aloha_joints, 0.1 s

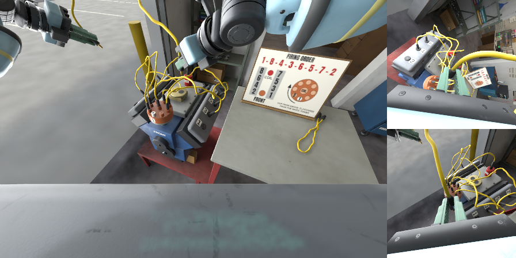R joints 140 24 -113 108 84 -35 51, 503 32 1235, 54 54 -64, 71 -71 0, 14. L joints 94 44 -45 55 93 -73 18, 681 384 1243, 63 -53 -57, -2 -75 66, 15. Torso joints 500. Base. Head 0 52. Camera 112 0 1418, 62 0 -79, 0 -100 0
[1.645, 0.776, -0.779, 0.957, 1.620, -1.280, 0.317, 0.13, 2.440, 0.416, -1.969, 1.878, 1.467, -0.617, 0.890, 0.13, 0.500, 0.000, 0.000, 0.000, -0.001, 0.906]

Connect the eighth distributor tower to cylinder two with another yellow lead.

[1.645, 0.776, -0.779, 0.957, 1.620, -1.280, 0.318, 0.00, 2.440, 0.417, -1.970, 1.878, 1.467, -0.616, 0.889, 0.00, 0.500, 0.010, 0.033, -0.021, 0.000, 0.907]
